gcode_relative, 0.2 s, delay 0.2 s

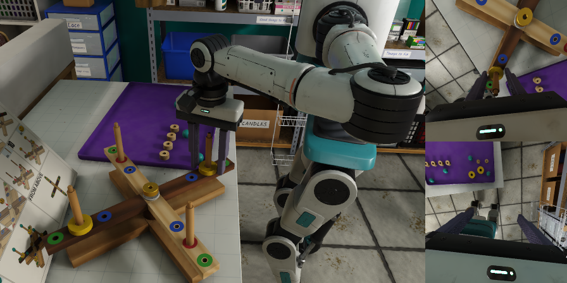R 278 -128 347, 0 0 -100, 0 -100 0, 128. L 273 419 88, 0 0 -100, 100 -6 0, 52. Base. Camera 102 991 568, 22 -79 -57, -95 -29 3

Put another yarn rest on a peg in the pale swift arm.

T2 G91 G1 X5.6 Y-13.7 Z12.9 A0.0 B0.0 C-1.7 S51.8
